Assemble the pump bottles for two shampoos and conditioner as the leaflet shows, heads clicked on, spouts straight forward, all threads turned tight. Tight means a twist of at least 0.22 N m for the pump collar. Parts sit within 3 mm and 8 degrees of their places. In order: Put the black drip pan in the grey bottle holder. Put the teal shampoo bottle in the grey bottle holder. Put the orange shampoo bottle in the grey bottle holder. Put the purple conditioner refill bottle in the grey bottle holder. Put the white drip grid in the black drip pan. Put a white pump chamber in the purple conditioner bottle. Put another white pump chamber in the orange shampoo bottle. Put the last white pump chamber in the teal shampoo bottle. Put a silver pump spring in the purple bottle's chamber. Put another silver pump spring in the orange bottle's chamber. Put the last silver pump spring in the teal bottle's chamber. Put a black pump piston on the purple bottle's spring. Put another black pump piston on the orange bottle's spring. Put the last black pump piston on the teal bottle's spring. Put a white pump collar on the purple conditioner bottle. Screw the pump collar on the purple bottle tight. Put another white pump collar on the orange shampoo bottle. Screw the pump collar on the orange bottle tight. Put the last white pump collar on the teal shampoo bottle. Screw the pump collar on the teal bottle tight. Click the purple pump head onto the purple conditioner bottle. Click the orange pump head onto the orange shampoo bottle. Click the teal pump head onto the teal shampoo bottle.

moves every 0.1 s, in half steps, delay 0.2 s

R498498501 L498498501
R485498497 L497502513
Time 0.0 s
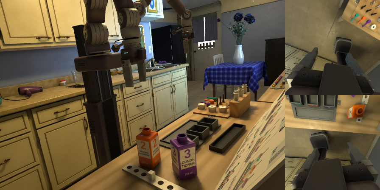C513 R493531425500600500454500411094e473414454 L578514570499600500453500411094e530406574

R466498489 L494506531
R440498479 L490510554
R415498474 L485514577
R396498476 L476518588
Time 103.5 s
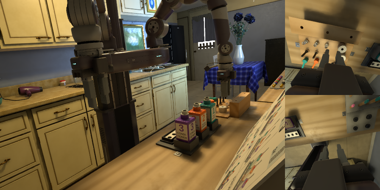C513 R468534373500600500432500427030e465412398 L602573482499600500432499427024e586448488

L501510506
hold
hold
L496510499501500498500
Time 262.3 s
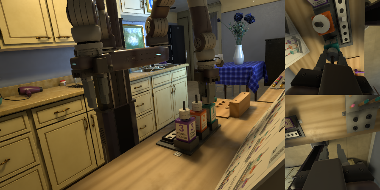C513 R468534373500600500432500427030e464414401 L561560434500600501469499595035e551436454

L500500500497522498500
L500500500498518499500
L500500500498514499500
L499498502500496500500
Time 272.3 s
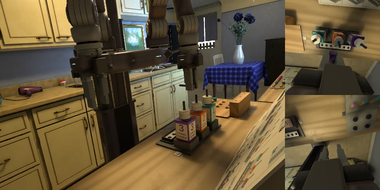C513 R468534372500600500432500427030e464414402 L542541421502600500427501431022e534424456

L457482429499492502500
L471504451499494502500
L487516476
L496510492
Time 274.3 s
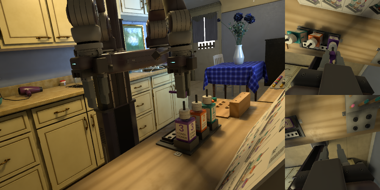C513 R468534373500600500432500427030e464414402 L531544400501600501432501426022e528434447

L501510503
L501508503
L499508502
L499510502
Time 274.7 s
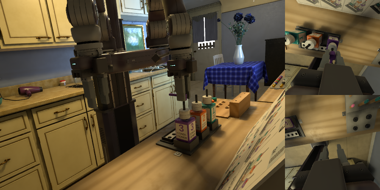C513 R468534373500600500432500427030e464414402 L531546400501600501432501426022e528436446

L501510503
L501508506
hold
L501504503
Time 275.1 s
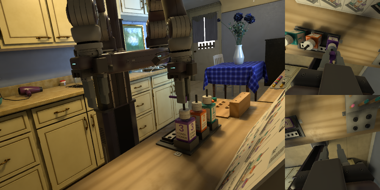C513 R468534373500600500432500427030e464414402 L531548400501600500432501426022e528437446

hold
L499504504
L499508504
L499512504
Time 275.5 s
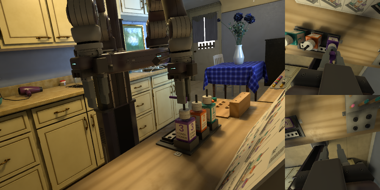C513 R468534373500600500432500427030e464414402 L531548400501600500432501426022e528437445

L500516507
L500518507
L500522507
L501518506
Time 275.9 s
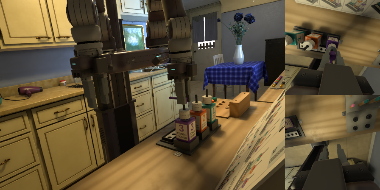C513 R468534373500600500432500427030e464414402 L531549400501600500432501426022e528438445

L500520507
hold
L500514507502500501500
L502506508
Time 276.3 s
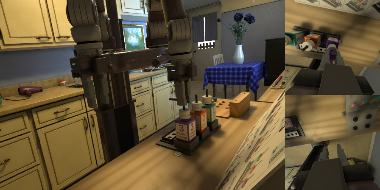C513 R468534373500600500432500427030e464414402 L531549400501600500432500426022e528438445

L502502508503500502500
L500498507504500505500
L498496506
hold
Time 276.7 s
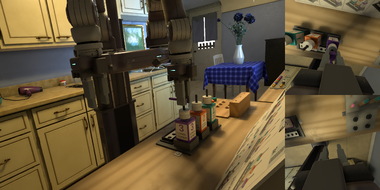C513 R468534372500600500432500427030e464414402 L531549400499600501432500426022e529438445

hold
hold
hold
L502500501
L502502501
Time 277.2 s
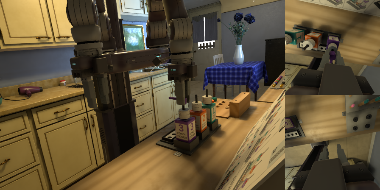C513 R468534373500600500432500427030e464414402 L531549401499600502432500426022e529438445

L501502503
hold
L501502503500500500510
hold
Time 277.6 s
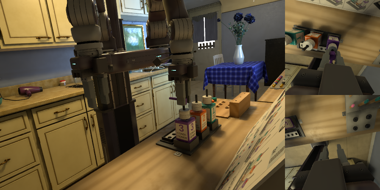C513 R468534373500600500432500427030e464414402 L531549401499600501432500426022e529438445

L501502503500500500507
hold
L499498504
hold
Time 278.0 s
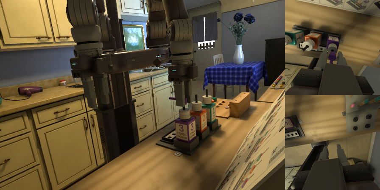C513 R468534372500600500432500427030e464414402 L531550400499600502432500426034e529439445

hold
hold
L501478503
L501458503
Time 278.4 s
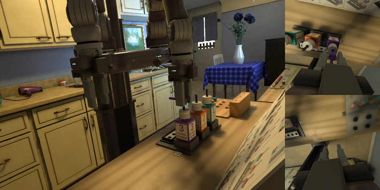C513 R468534373500600500432500427030e464414402 L531549401499600502432500426034e529438445

L502446508
L508446520
L524468543500504500500
L540494569501506498500
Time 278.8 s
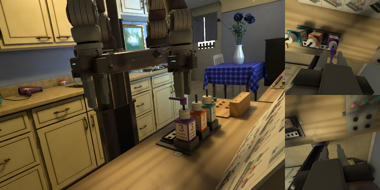C513 R468534373500600500432500427030e464414402 L532540402499600501432500426034e529431449

L550512586501508498500
L554518591500508500500
L553524593500510500500
L551526594501510498500
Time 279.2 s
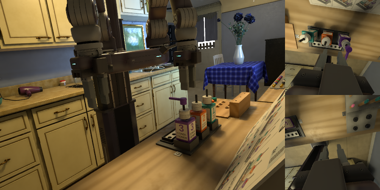C513 R468534373500600500432500427030e464414402 L541541418499600501428500430034e535425456

L553526593501508498500
L553528593501508498500
L553530593501508498500
L554530594501508498500
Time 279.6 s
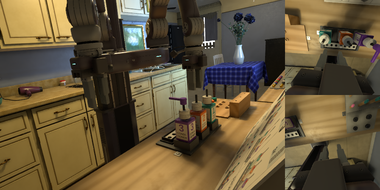C513 R468534372500600500432500427030e464414402 L552547438499600501424500435034e544424462

L553530593501508498500
L551532594501510498500
L553532595501510498500
L554532594501508498500
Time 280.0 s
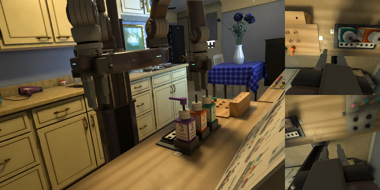C513 R468534373500600500432500427030e464414402 L564553457499600501420500440034e556427468

L553532593501508498500
L552530590501508498500
L554530591501508498500
L555530589501508498500
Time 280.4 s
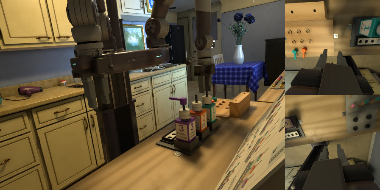C513 R468534373500600500432500427030e464414402 L574561476499600501416499446034e568434481

L555534589501508498500
L553536588502508497500
L551540584502508497500
L545540575502508497500
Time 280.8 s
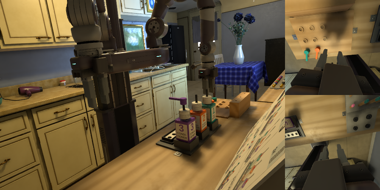C513 R468534373500600500432500427030e464414402 L586570497499600500412499452034e578441497

L534538553
L519534528
L509520511
hold
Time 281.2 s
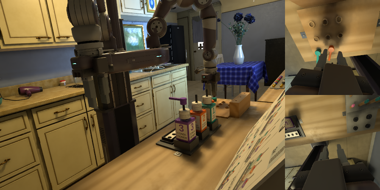C513 R468534373500600500432500427030e464414402 L592578506499600500411500454034e583450507

hold
L500498500500502500500
hold
L499500502500500500500
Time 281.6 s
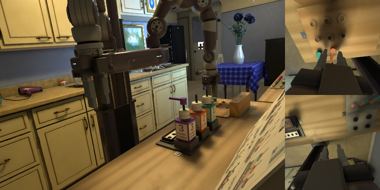C513 R468534373500600500432500427030e464414402 L592578506500600500411500455034e583451507

hold
L499498502
hold
L498508499
L498518496498500499500
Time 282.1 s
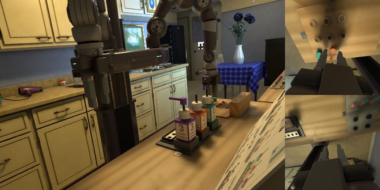C513 R468534373500600500432500427030e464414402 L592578507500600500411500455034e583451507

L498524496
L498528499
L500526500
L499520502
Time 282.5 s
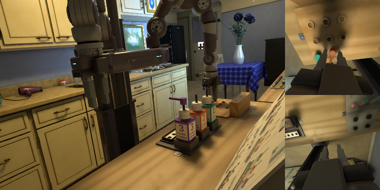C513 R468534373500600500432500427030e464414402 L592584506500600500411500455034e583456507

hold
hold
hold
L499500502500500500481
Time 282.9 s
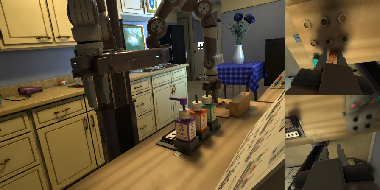C513 R468534373500600500432500427030e464414402 L592586506500600500411500455034e583459507

L500500500
hold
hold
L497500501500500500492
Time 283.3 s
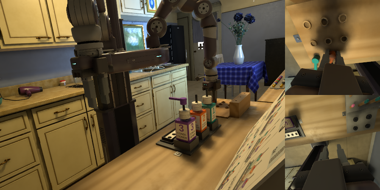C513 R468534373500600500432500427030e464414402 L592586506500600500411500455022e583459507

hold
hold
hold
L495480497500498500500
L490460486
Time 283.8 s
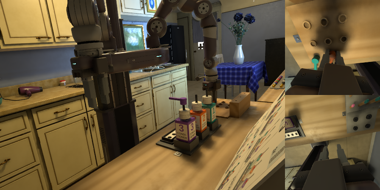C513 R468534373500600500432500427030e464414402 L592586506500600500411500455022e583459507

L479446461500496500500
L466442437500494500500
L457442422497492501500
L453444416497490501500
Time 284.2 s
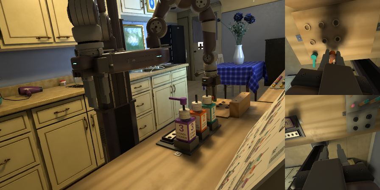C513 R468534373500600500432500427030e464414402 L588576498501600501412501452022e577449500

L452446415499490502500
L449450416498490503500
L450452414496490502500
Re499500502 L450454414496490502500e481450419
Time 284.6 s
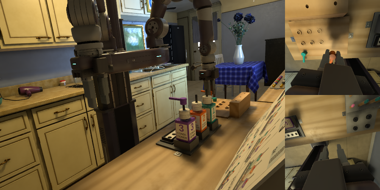C513 R468534373500600500432500427030e464414402 L578563477501600501417501444022e568437485

L450454414498492503500
L449456416499492502500
L446458416499490502500
L447454412499490502500
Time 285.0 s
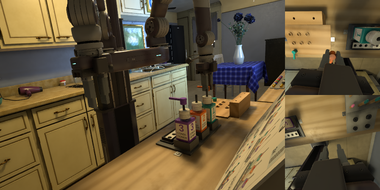C513 R468534373500600500432500427030e464414402 L568553458501600501421501439022e560427471

L448452410498490503500
L451452410498490503500
L452454411499490502500
L453458409499490502500
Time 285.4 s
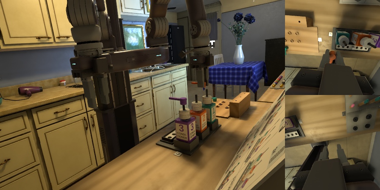C513 R468534373500600500432500427030e464414402 L558543439501600501426501433022e547422465

L452464411498490503500
L455472420498490503500
L468492441497494501500
L481512467497496501500
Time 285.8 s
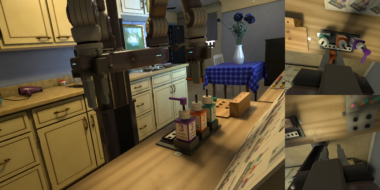C513 R468534372500600500432500427030e464414402 L550537423500600501430501428022e539421460

L492512487
L498504499
hold
hold
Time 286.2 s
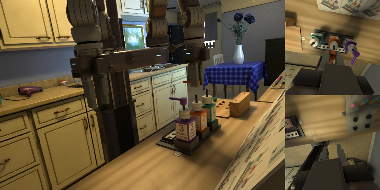C513 R468534373500600500432500427030e464414403 L547539418500600500431500427022e538424457

hold
L499502502
L497508501
L497510501
L497510501
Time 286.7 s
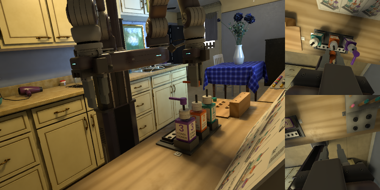C513 R468534372500600500432500427030e464414402 L547539418500600500431500427022e538424457

L497508501
L497508501
L499508502
L499510502
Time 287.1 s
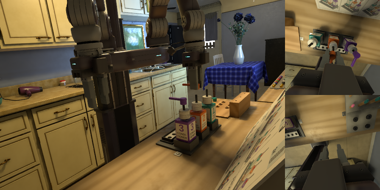C513 R468534373500600500432500427030e464414402 L547542417500600500431500427022e538426455

L497510501
L497510501
L499510502
L501510503
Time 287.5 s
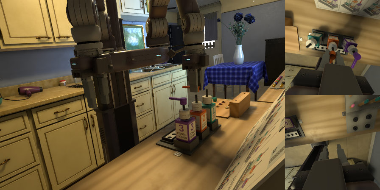C513 R468534372500600500432500427030e464414402 L546545417500600500431500427022e538428454

L499508504
L499508504
L501510503
L501512503
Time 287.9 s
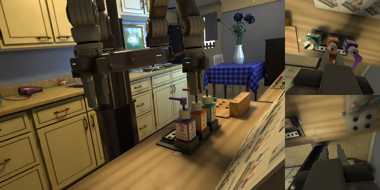C513 R468534373500600500432500427030e464414403 L546547417500600500431500427022e538429453

hold
L501498503
hold
hold
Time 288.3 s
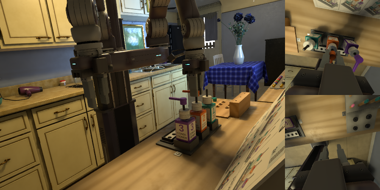C513 R468534373500600500432500427030e464414402 L546548417500600500431500427022e538430453

hold
hold
hold
L499504504
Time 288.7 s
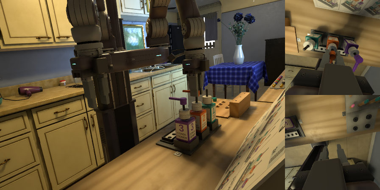C513 R468534373500600500432500427030e464414403 L546548417500600500431500427022e538430453

L498510506
L498514506
L498518506
L498522506
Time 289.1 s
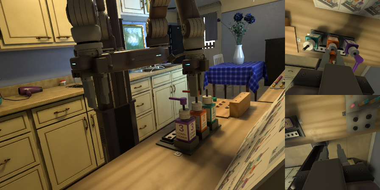C513 R468534373500600500432500427030e464414402 L546548417500600500431500427022e538430453

L499520504
L500520507
L500518507
L502510508
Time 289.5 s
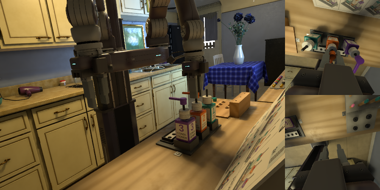C513 R468534373500600500432500427030e464414402 L546549417500600499431500427022e538431452

L502504508
L500500507503500502500
L498496506505500503500
hold
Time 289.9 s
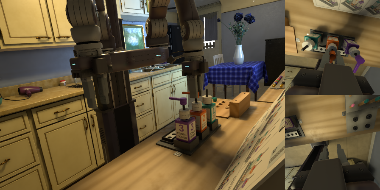C513 R468534373500600500432500427030e464414402 L546549417500600500431500427022e538431452

hold
hold
hold
L501498503
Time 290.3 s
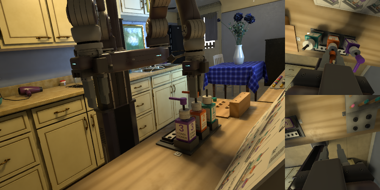C513 R468534373500600500432500427030e464414403 L546549418499600502431500427022e538431452

hold
L502498504
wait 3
L501498503
hold
L501502503
L501504503
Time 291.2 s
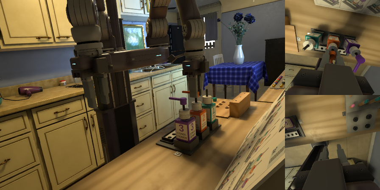C513 R468534373500600500432500427030e464414403 L546549418499600502431500427022e538431452

hold
L499502504502500501510
hold
L501500503
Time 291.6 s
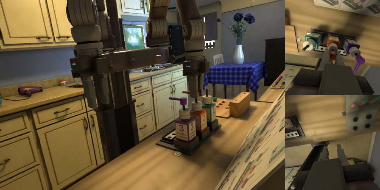C513 R468534373500600500432500427030e464414402 L546549418498600502431500427032e539431452

hold
hold
hold
L501498503498500499503
L501494503
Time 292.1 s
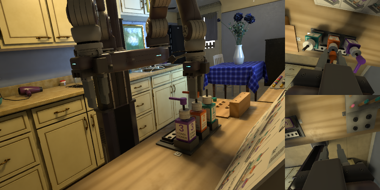C513 R468534373500600500432500427030e464414403 L546549418498600502431500427032e539432452

L501476503
L499456504
L500440507
L504434512
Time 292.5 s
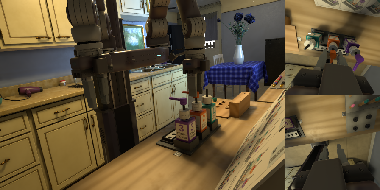C513 R468534372500600500432500427030e464414402 L546545418499600501431500427035e538428454

L520458538500502500500
L536490567500506500500
L547514586500508500500
L553524595500508500500
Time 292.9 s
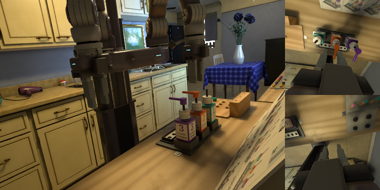C513 R468534373500600500432501427030e464414402 L550536425499600501430500429035e540420462

L554530598501508498500
L551532599501508498500
L551534599501508498500
L552536597501508498500
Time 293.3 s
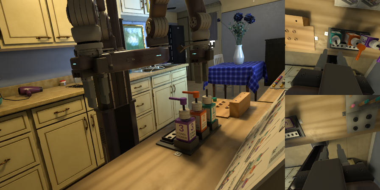C513 R468534373500600500432500427030e464414402 L562543448498600501425499434035e549420468

L552538597501508498500
L552538600499508497500
L551538599499508497500
Re501500498 L551538599501508498500e551534560
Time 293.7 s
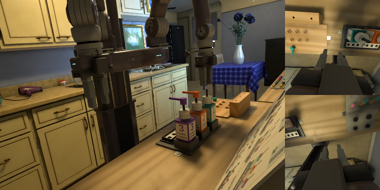C513 R468534373500600500432500427030e464414402 L573551468499600500421499438035e562424476

L552540597501508498500
L551540599499510497500
L550538596499508497500
L553540593498508499500
